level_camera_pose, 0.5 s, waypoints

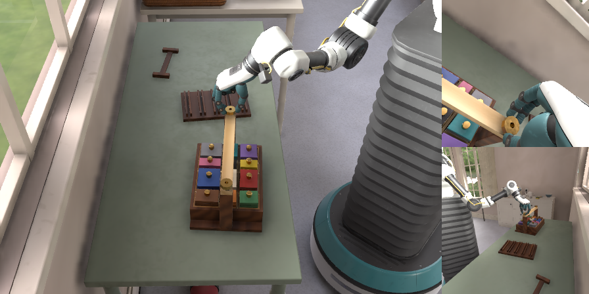R 26 849 1018, 0 100 -1, -100 1 7, 20, tips 14 28 124, 24 64 126, 6 62 125, -9 40 58, -21 40 52. Base. Camera 1030, 0 70 71, 100 0 0
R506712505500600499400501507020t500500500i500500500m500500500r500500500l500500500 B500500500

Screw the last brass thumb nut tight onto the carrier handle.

R506712504500600500443500582005t503512497i499493498m500496498r499501499l500501499
